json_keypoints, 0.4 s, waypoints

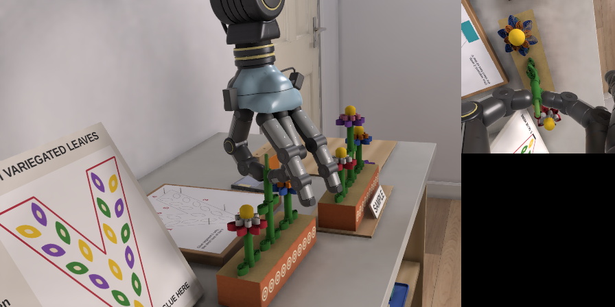R 493 657 157, -7 2 -100, -94 34 7, 8, tips 0 -19 158, 30 100 173, 0 12 160, -30 100 174. Camera 167 1375 442, 46 -84 -29, -89 -46 -7
{"arm": {"points": [501.3, 654.7, 276.8, 505.7, 652.1, 156.1, 479.6, 661.4, 158.2], "thumb": [0.0, -18.7, 157.6], "index": [30.3, 100.2, 173.4], "middle": [0.0, 12.4, 160.3], "ring": [-30.3, 99.7, 173.5]}}

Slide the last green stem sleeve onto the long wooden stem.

{"arm": {"points": [501.5, 655.0, 275.5, 507.5, 651.8, 154.7, 478.3, 662.3, 157.0], "thumb": [0.0, -21.1, 157.8], "index": [30.3, 100.0, 173.2], "middle": [0.0, 13.4, 160.3], "ring": [-30.3, 99.8, 173.4]}}
